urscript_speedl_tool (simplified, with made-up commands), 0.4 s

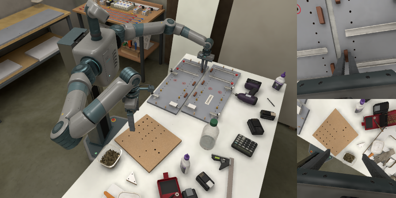R -84 807 664, 0 100 0, -12 0 -99, 122. L 453 1137 1466, 0 100 0, -85 0 53, 13. Base. Camera 1971, -1 71 70, 100 2 0

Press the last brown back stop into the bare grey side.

right: speedl(in_tool([0.000, 0.000, 0.000, 0.00, 0.00, 0.00]), a=5)
right: rq_move(12)
left: speedl(in_tool([0.001, 0.003, 0.018, 0.00, 0.00, 0.00]), a=5)
left: rq_move(255)
set_base([0.000, 0.000, 0.000])
